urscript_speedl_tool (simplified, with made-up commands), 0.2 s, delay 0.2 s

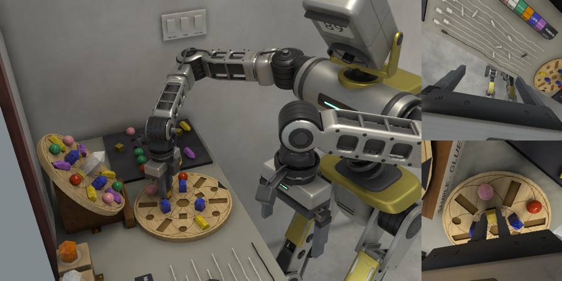R -156 886 1064, 0 100 1, 46 -1 89, 20. L 118 598 608, 0 100 0, -60 0 80, 110. Base. Camera 1728, -2 56 83, 100 3 0

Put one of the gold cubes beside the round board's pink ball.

right: speedl(in_tool([-0.001, -0.002, 0.014, 0.00, 0.00, 0.00]), a=5)
right: rq_move(255)
left: speedl(in_tool([0.000, 0.000, 0.000, 0.00, 0.00, 0.00]), a=5)
left: rq_move(0)
set_base([0.000, 0.000, 0.00])
